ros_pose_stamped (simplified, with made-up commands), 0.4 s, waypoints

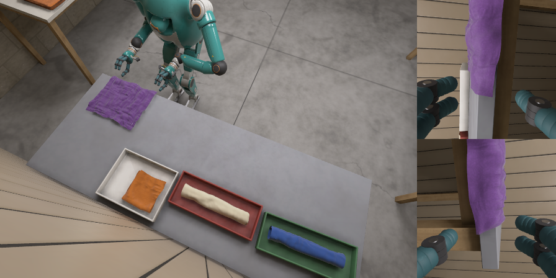R 453 -163 -5, 99 7 -14, 14 -1 99, 57, tips 0 -38 146, 12 37 147, -12 37 147. L 448 127 -2, 98 -9 -15, -15 0 -99, 58, tips 0 38 146, 12 -37 147, -12 -37 147. Base. Camera 1118 760 1116, -38 -16 -91, -43 90 2
right_pose: {position: {x: 0.4530, y: -0.1630, z: -0.0046}, orientation: {x: 0.520, y: 0.547, z: 0.485, w: 0.441}}
right_gripper: {position: 0.0575}
right_thumb: {thumb_x: 0.0000, thumb_y: -0.0379, thumb_z: 0.1455}
right_index: {index_x: 0.0115, index_y: 0.0367, index_z: 0.1470}
right_middle: {middle_x: -0.0115, middle_y: 0.0366, middle_z: 0.1469}
left_pose: {position: {x: 0.4478, y: 0.1265, z: -0.0018}, orientation: {x: -0.516, y: 0.557, z: -0.484, w: 0.435}}
left_gripper: {position: 0.0577}
left_thumb: {thumb_x: 0.0000, thumb_y: 0.0380, thumb_z: 0.1456}
left_index: {index_x: 0.0115, index_y: -0.0368, index_z: 0.1468}
left_middle: {middle_x: -0.0115, middle_y: -0.0367, middle_z: 0.1468}
base: {forward: 0.0000, left: 0.0000, turn_left: 0.000}

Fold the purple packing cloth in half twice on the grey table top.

right_pose: {position: {x: 0.5114, y: -0.1609, z: -0.0049}, orientation: {x: 0.519, y: 0.546, z: 0.490, w: 0.438}}
right_gripper: {position: 0.0581}
right_thumb: {thumb_x: 0.0000, thumb_y: -0.0375, thumb_z: 0.1455}
right_index: {index_x: 0.0115, index_y: 0.0363, index_z: 0.1470}
left_pose: {position: {x: 0.4991, y: 0.1244, z: 0.0043}, orientation: {x: -0.514, y: 0.555, z: -0.485, w: 0.439}}
left_gripper: {position: 0.0583}
left_thumb: {thumb_x: 0.0000, thumb_y: 0.0379, thumb_z: 0.1456}
left_index: {index_x: 0.0115, index_y: -0.0366, index_z: 0.1468}
base: {forward: -0.0001, left: 0.0000, turn_left: 0.000}
